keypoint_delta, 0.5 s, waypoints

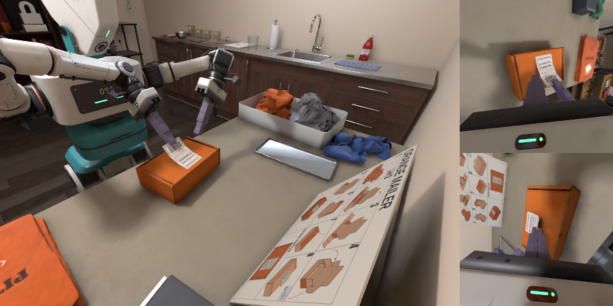R -186 370 595, 58 74 -36, -63 68 39, 0. L -100 356 644, -31 80 -50, -40 -59 -70, 0. Base. Camera 495, 1 57 82, 100 -2 0

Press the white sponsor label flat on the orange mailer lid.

R507511497494510502470526518 L459545431492486488496494492 B500500500
